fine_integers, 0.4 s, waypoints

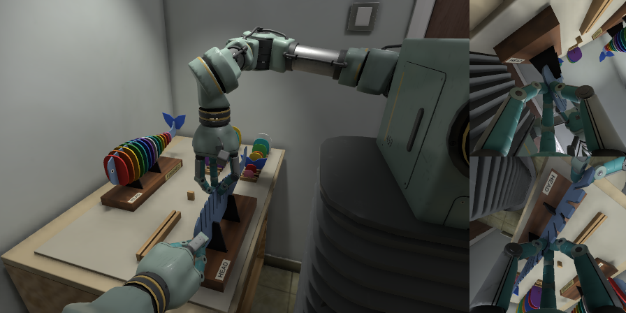R 421 2 169, -1 1 -100, 100 -2 -1, 0, tips 0 -9 146, 6 5 145, -4 5 145. L 414 122 115, -1 -93 -36, 100 -1 0, 0, tips 0 12 145, 5 -2 145, -5 -2 145. Base. Camera 252 441 472, 25 -86 -43, -96 -29 1
42099,229,16903,-22343,-21965,0,0,0,-904,14568,567,471,14484,-438,480,14495,41391,12159,11545,14844,14714,-10222,0,0,1158,14525,473,-239,14508,-520,-242,14507,0,0,0

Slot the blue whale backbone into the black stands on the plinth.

42072,190,16646,-22343,-21978,25,0,0,-1013,14572,675,478,14492,-545,489,14503,41405,12324,11634,14847,14733,-10228,2509,0,-1072,13125,-2211,1297,12032,2186,1282,12033,0,1,1
